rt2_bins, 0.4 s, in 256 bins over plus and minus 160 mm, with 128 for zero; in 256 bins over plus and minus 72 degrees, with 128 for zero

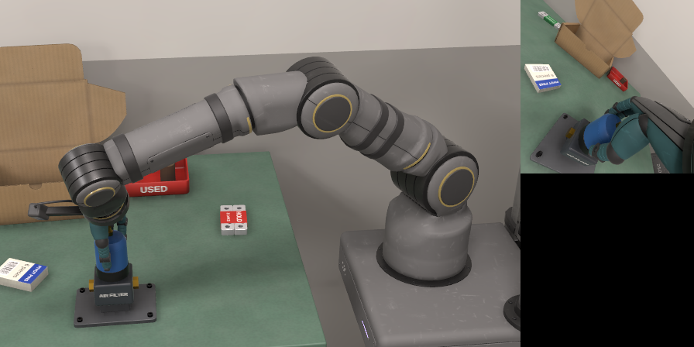R 545 39 97, 0 0 -100, -21 -98 0, 37, tips 13 14 104, 21 63 105, 4 64 105. Base. Camera 461 1104 808, -11 -87 -48, -99 12 1

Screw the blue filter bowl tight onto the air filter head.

0 128 128 128 128 128 127 184 128 125 130 128 129 128 128 130 129 128 128 128
